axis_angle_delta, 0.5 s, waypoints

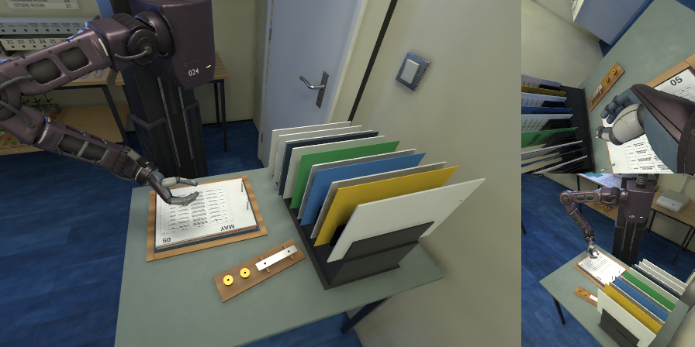R 322 -251 163, 65 76 -6, 57 -53 -63, 13, tips 13 26 105, 17 52 105, 4 52 105, -10 53 102, -23 54 92. Base. Camera 703 -518 660, -39 61 -70, 81 59 6

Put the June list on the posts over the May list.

position: 7.9 17.5 0.2; rotation: -0.57 -0.82 -0.08 35.3; gripper: 1.3; thumb: 0.0 0.0 -0.1; index: 0.0 0.0 0.0; middle: 0.0 0.0 0.0; ring: 0.0 0.0 0.0; little: 0.0 0.0 0.0
base: 0.0 0.0 0.0
